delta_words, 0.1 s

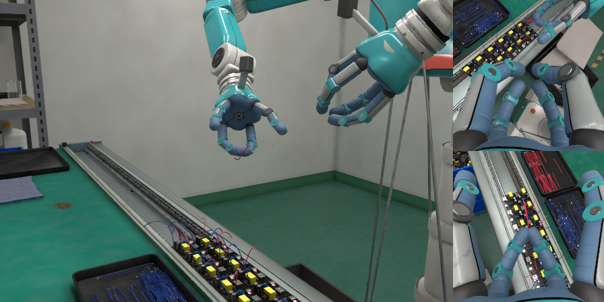R 25 144 657, 6 60 -80, -81 50 31, 65, tips 0 -73 123, 72 0 123, 0 5 120, -5 0 121. L 144 70 578, -62 68 39, -32 -68 66, 16, tips 0 15 123, 15 0 123, 0 -15 123, -15 0 123. Camera 348, 0 22 98, 100 0 0

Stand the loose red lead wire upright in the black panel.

R right 34 up 13 near 23 tipnear 3 ccw 16 tipleft 3 close 15t500500500i500500500m500491494r509500494 L left 1 down 3 near 6 tipaway 3 tipleft 5 open 1t500500500i500500500m500500500r500500500
